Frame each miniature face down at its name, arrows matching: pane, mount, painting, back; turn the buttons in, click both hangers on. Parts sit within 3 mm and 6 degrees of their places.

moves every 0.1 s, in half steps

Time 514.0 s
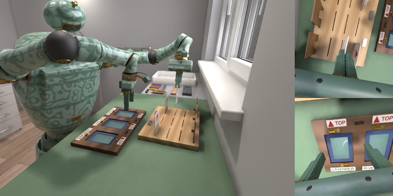C520 R479580436496600506487505401088e437510375 L536558444489593466404500529000e510529523

R518448444513454479500 L468424467487532491500
R516450445511456478503 L456464450482544487500
R518450446511456478500 L451482446479550487500
R518450446513454479500 L450484445478550489500
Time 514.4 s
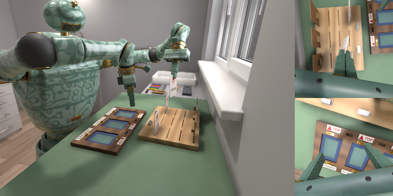C520 R483569423509598517523514404091e429513359 L529544436486590459416511552000e511527517

R516448445513454479500 L449482446478550489500
R516450445513454479500 L449482446479550487500
R515448447511454478500 L449482446479550487500
R515448447511454478500 L449482446479550487500
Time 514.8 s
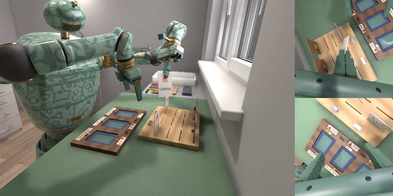C520 R487558411516594531557517419091e422519348 L518541424477585452443528577000e512530509

R515448447513454477500 L447482448477550487500
R515448447514454478500 L449482449477550487500
R515446447513454479500 L449484449479550487500
R514448448511456478500 L449482449479550487500
